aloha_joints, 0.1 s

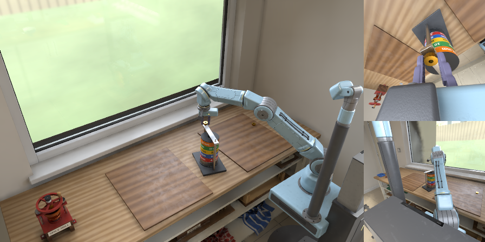R joints -36 46 -9 47 -26 106 34, 602 348 238, -1 1 -100, -62 -78 0, 24. Torso joints 464. Base. Camera -533 1281 1241, 68 -47 -56, -57 -82 -1
[-0.632, 0.810, -0.166, 0.816, -0.458, 1.850, 0.596, 0.33, 0.464, 0.000, 0.000, 0.000]

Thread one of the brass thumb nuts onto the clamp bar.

[-0.663, 0.825, -0.273, 0.799, -0.395, 1.874, 1.020, 0.00, 0.464, 0.000, 0.000, 0.000]
